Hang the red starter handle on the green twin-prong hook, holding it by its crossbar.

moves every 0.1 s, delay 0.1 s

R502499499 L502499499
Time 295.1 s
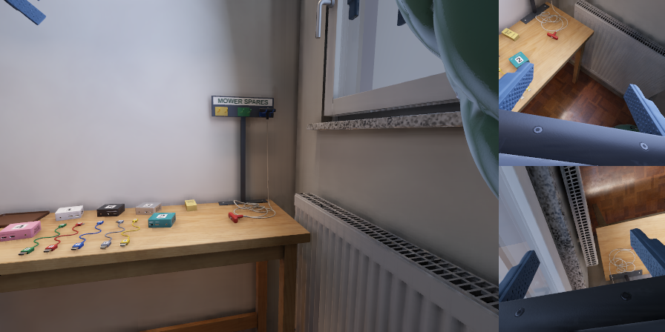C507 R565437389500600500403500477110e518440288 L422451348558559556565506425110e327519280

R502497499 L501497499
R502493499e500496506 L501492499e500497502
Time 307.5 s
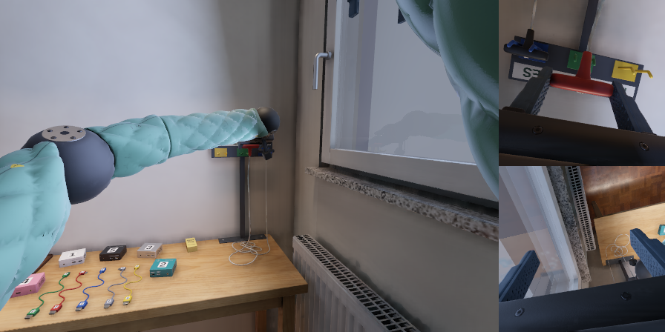C507 R565437388500600500403500477110e516440286 L497509487478540589403500477069e430507340

hold
hold
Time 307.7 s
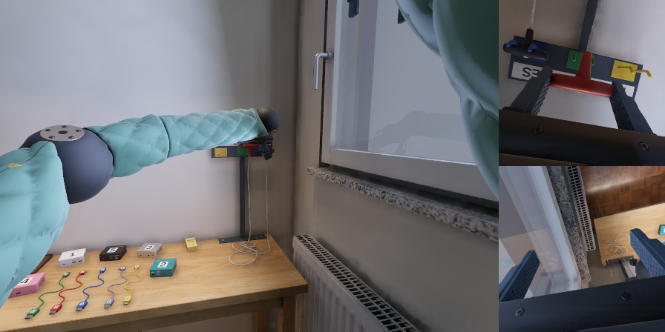C507 R565437388500600500403500477110e516440286 L497509486478540589403500477069e430506340

hold
hold
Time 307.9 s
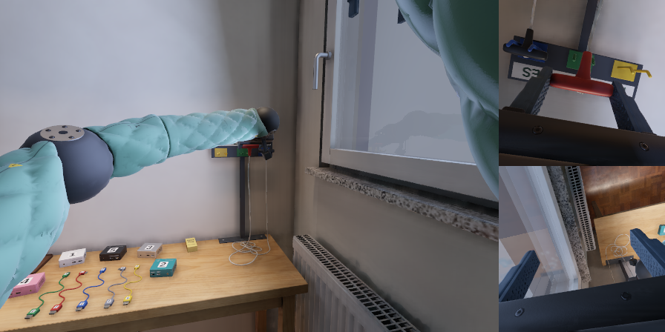C507 R565437388500600500403500477110e516440286 L497509486478540589403500477069e430506340

hold
hold
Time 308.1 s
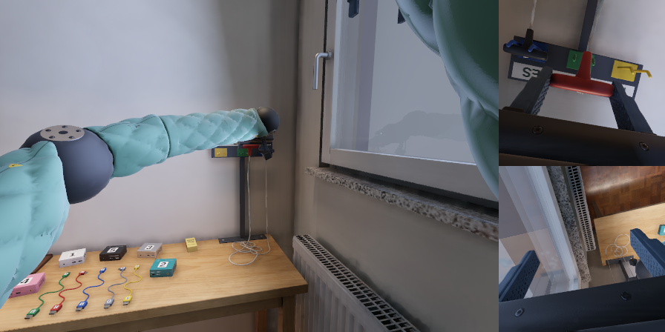C507 R565437388500600500403500477110e516440286 L497509486478540589403500477069e430506340

hold
hold
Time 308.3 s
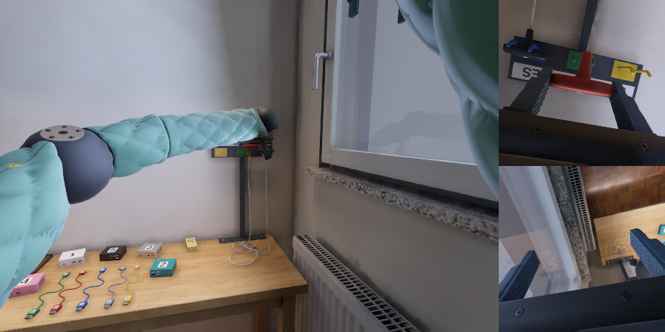C507 R565437388500600500403500477110e516440286 L497509486478540589403500477069e430506340

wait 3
L498499503
L496500510
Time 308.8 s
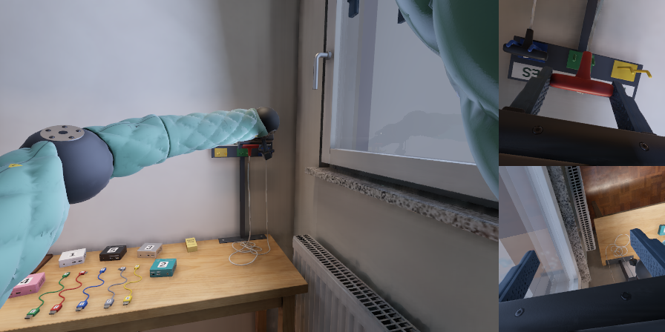C507 R565437388500600500403500477110e516440286 L497509487478540589403500477069e430507340

L494500518500500501500
L493500523
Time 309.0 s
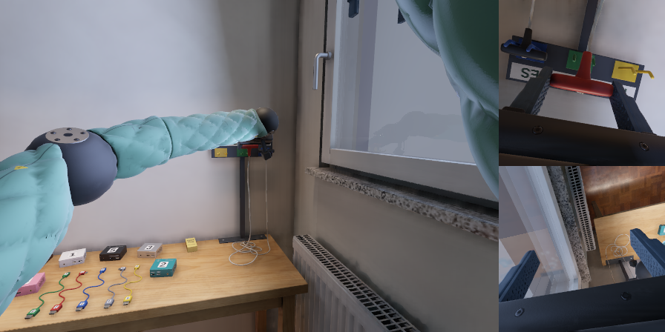C507 R565437388500600500403500477110e516440286 L496510490479540589403500477069e434509342

L491501527
L491502527
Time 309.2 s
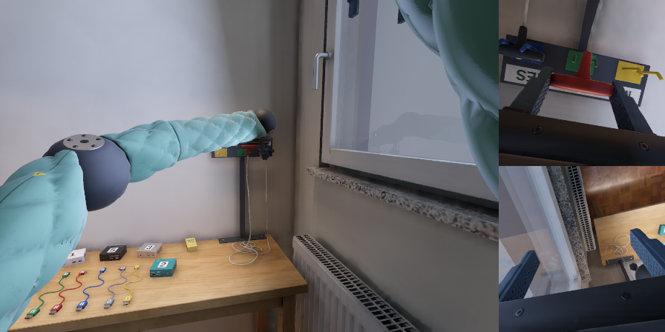C507 R565437388500600500403500477110e516440286 L495510496478540589403499477069e441512343

L493505522
L494506515
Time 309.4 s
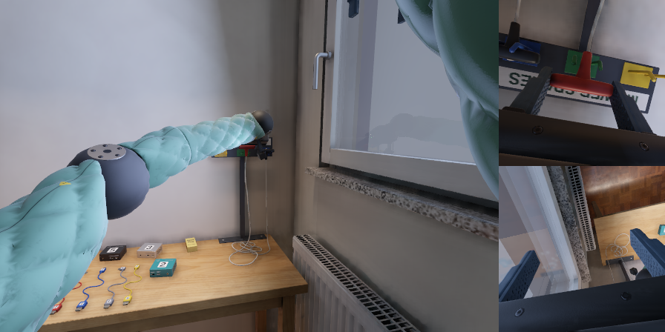C508 R565437388500600500403500477110e516440285 L493512503478540589403499477069e449516344

L495508508
L496507502
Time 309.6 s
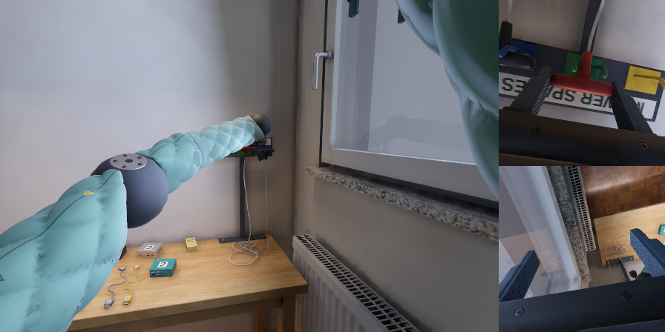C508 R565437388500600500403500477110e516440285 L492514506478540589403499477069e452519344

L497505499
L497503498
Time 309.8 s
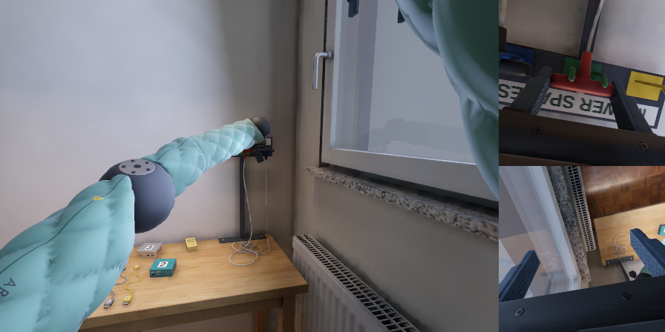C508 R565437388500600500403500477110e516440285 L492515507478540589403499477069e453520345

hold
hold
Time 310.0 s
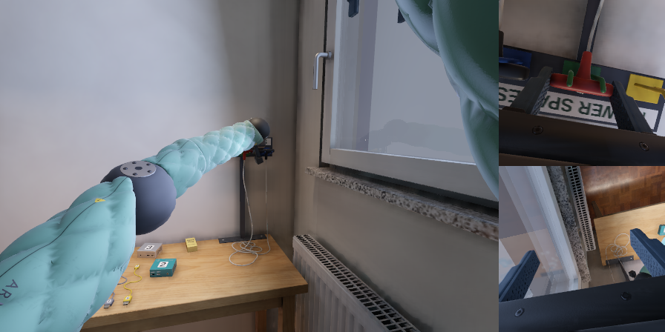C508 R565437388500600500403500477110e516440285 L492516508478540589403499477069e453520345

hold
hold
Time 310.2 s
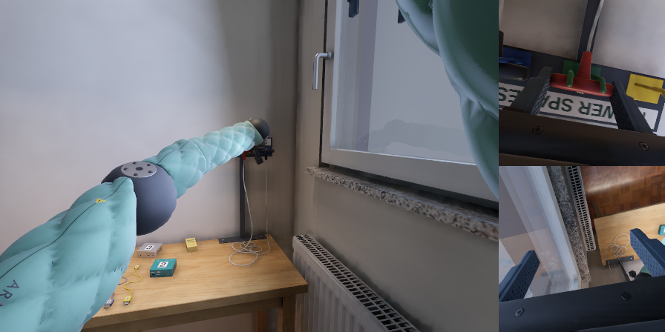C507 R565437388500600500403500477110e516440286 L492516508478540589403499477069e453521345

L499501496499500500515
hold
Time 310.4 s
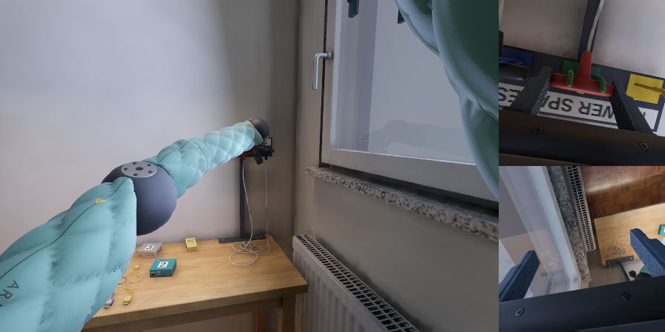C507 R565437388500600500403500477110e516440286 L492516508478540589403499477069e454521345

hold
hold
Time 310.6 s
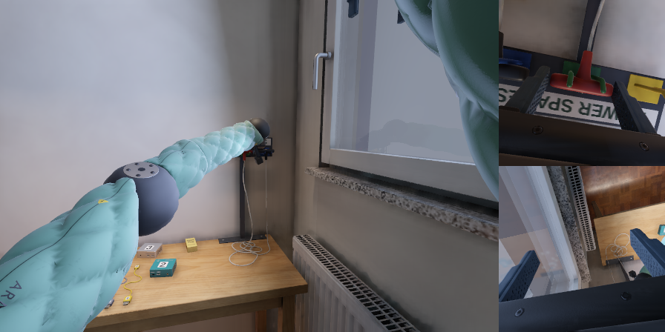C507 R565437388500600500403500477110e516440286 L492517508478540589403499477084e454521345

L498497495
L499495492
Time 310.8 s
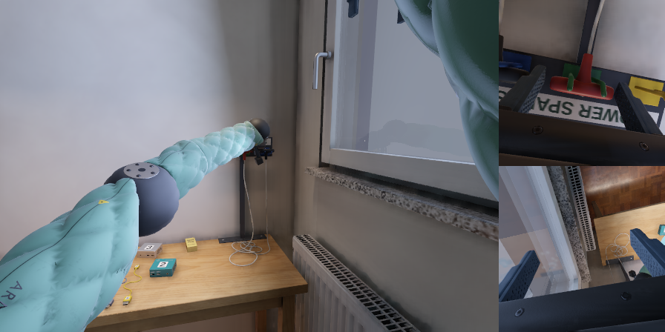C508 R565437388500600500403500477110e516440285 L492517508478540589403498477084e454521345

L501494487
L503491481
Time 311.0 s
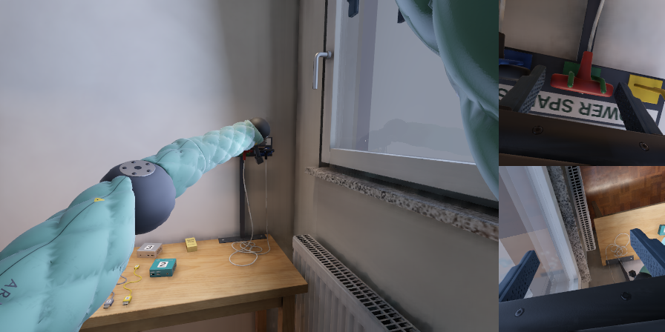C508 R565437388500600500403500477110e516440285 L492516506478540589403498476084e450519345

L504489475501500500516
L506485467
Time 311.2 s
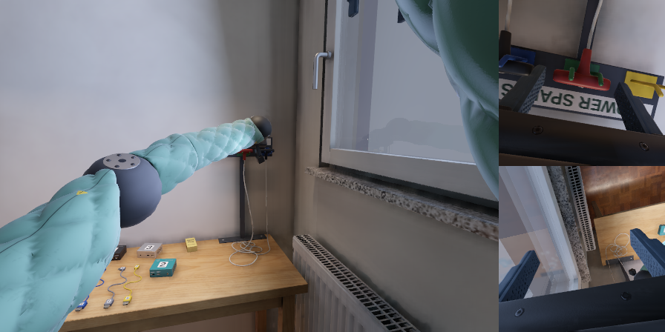C508 R565437388500600500403500477110e516440285 L493514501478539589403499476084e443515344

L507484462500500499526
L508483462
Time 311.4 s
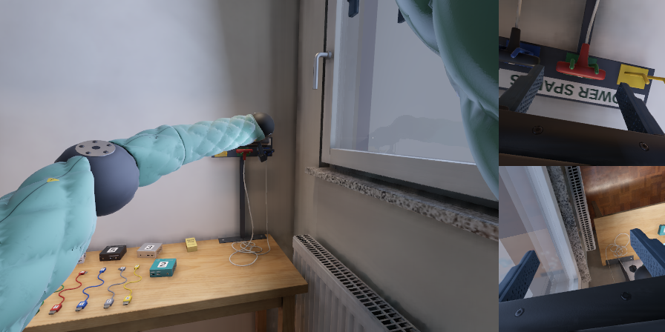C508 R565437388500600500403500477110e516440285 L495510493478539589403499476109e435509341

L507485466499500500500
L506488474
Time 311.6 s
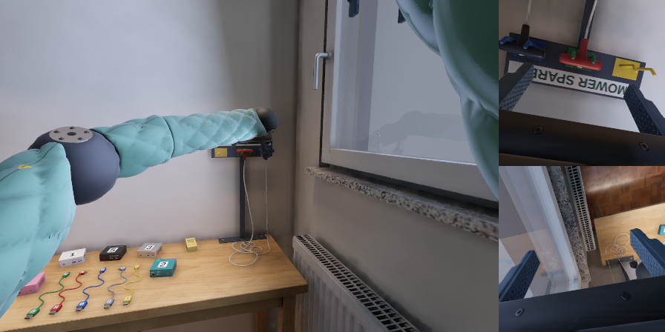C507 R565437388500600500403500477110e516440286 L497507486478539589403499476110e430505339

L504492484
L501496492
